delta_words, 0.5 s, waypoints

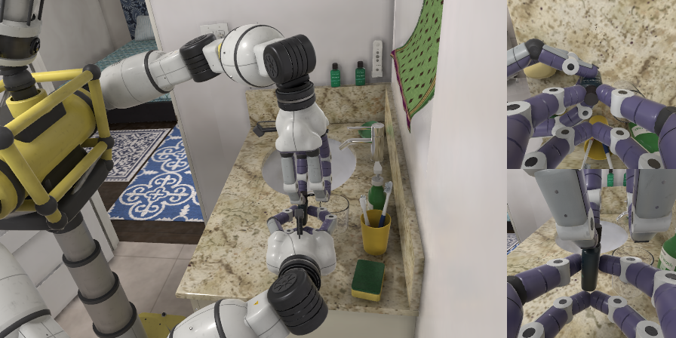R 33 683 810, 11 27 96, 99 2 -12, 16, tips 31 -21 234, 29 20 232, -29 7 234, -29 -11 234. L 63 598 818, 7 100 -5, 29 2 96, 12, tips 32 18 233, 29 -20 234, -29 -8 234, -29 11 233. Camera 1657, -8 53 85, 99 14 0

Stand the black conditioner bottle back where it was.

R left 1 away 1 ccw 1 close 15t499527487i502461481m500462478r500538479 L near 2 cw 8 close 12t498473487i502539481m500539477r500463479
